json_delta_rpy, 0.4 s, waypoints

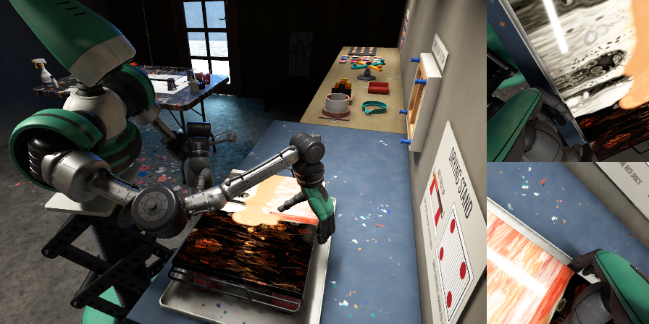R 615 -208 937, -46 14 -88, 84 -25 -48, 96, tips 15 -13 123, 21 99 126, 5 105 126, -13 107 121, -28 104 103. L 348 -135 944, 2 -98 -17, -4 -17 98, 36, tips 15 -21 125, 21 -72 125, 4 -72 125, -13 -73 121, -27 -75 109. Base. Camera 525 -804 1480, -7 85 -52, 100 5 -5

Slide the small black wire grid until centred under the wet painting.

{"right": {"position": {"x": 3.2, "y": -0.4, "z": 0.3}, "rotation": {"roll": 0.1, "pitch": 0.2, "yaw": 0.1}, "thumb": {"thumb_x": 0.0, "thumb_y": -0.1, "thumb_z": 0.0}, "index": {"index_x": 0.1, "index_y": -9.2, "index_z": 1.9}, "middle": {"middle_x": 0.0, "middle_y": 0.6, "middle_z": -0.1}, "ring": {"ring_x": 0.1, "ring_y": 0.4, "ring_z": 0.4}, "little": {"little_x": 0.0, "little_y": 0.6, "little_z": -0.1}}, "left": {"position": {"x": -4.2, "y": 1.4, "z": 0.6}, "rotation": {"roll": 0.0, "pitch": -0.1, "yaw": 0.0}, "thumb": {"thumb_x": 0.0, "thumb_y": -0.1, "thumb_z": 0.0}, "index": {"index_x": 0.5, "index_y": -1.0, "index_z": 0.5}, "middle": {"middle_x": 0.0, "middle_y": 0.1, "middle_z": 0.0}, "little": {"little_x": 0.0, "little_y": 0.6, "little_z": 0.0}}, "base": {"forward": -0.2, "left": 0.0, "turn_left": 0.0}}
